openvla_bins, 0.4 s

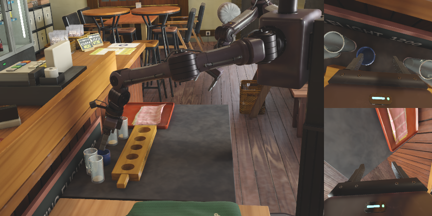R 208 -125 1967, -39 74 55, -77 -59 25, 80. L -234 137 1560, -33 88 33, -2 -36 93, 86. Base. Camera 744, -5 -93 -35

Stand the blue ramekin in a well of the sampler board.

128 128 128 128 128 128 186 131 133 114 125 89 113 199 128 128 128
